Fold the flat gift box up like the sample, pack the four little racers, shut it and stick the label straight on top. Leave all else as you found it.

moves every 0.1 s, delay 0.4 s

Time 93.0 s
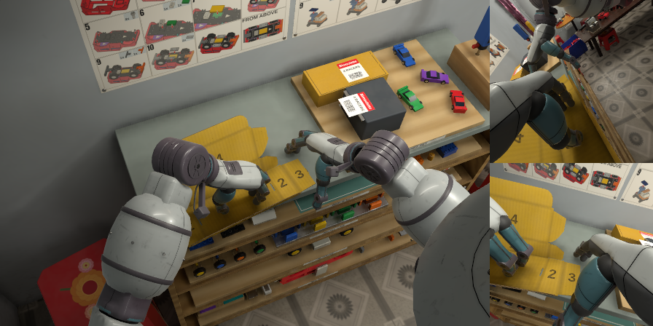C556 R535763414467594491468498595119t521478647i530638649m506638650e647761335 L500760395499600503410500455056t522480653i530404655m506404654e438744287

hold
L492500503502502500500
L482501507504504501500
L474500510505505502500
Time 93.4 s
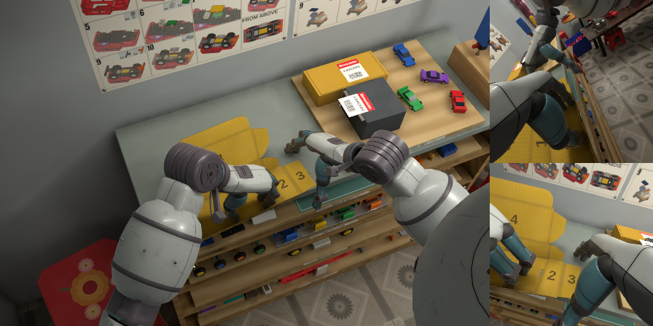C556 R535763414467594491468498595119t521478647i530638649m506638650e647760335 L504760391500600500413500451056t521480653i530404654m506404654e439745285

L474500510506506502500
L474499511506506502500
L474500510506506502500
L481504507504504501500
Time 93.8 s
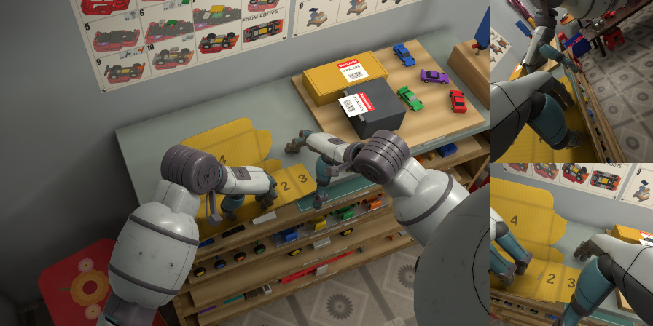C556 R535763414467594491468498595119t521478647i530638649m506638650e648760334 L500760392499600504411501454056t521480653i530404654m506404654e437744284

L491510503
L499512501
L501510500
L501509500500500501500t500499500
